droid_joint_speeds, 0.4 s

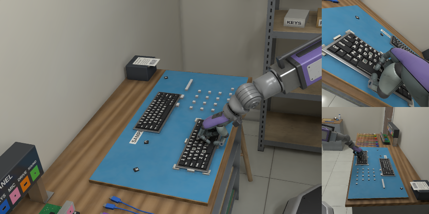R joints -14 69 35 -28 -39 53, 633 109 25, 3 7 -100, 94 -35 0, 0, tips 18 35 104, 19 59 104, 7 32 69, -8 29 64, -17 31 56. Torso joints 706. Base. Camera 735 1167 872, 5 -84 -54, -100 -1 -8

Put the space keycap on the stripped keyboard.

[0.01, -0.01, -0.002, 0.00, 0.01, 0.00, 1.00, 0.000, 0.000, 0.000, 0.000, 0.000, 0.000, 0.000, 0.000, 0.000, 0.000, 0.000, 0.000, 0.000, 0.000, 0.000, 0.000, 0.000, 0.000, 0.000]
